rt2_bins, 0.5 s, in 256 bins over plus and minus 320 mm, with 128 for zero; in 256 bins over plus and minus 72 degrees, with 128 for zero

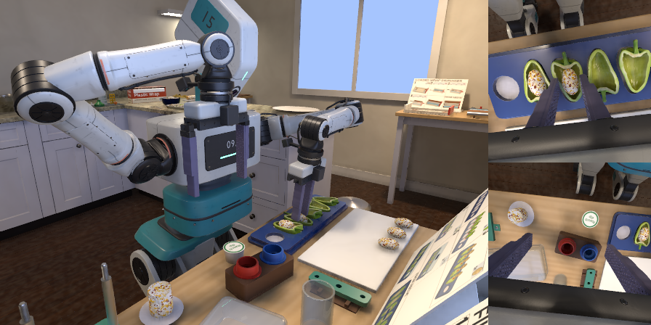R 310 -208 231, 0 0 -100, 0 100 0, 128. L 317 104 43, -12 0 -99, -3 100 0, 36. Base. Camera 777 -646 466, -64 71 -29, 74 67 -1

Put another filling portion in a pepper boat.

0 128 128 128 128 128 128 0 146 131 141 128 124 131 183 128 128 128
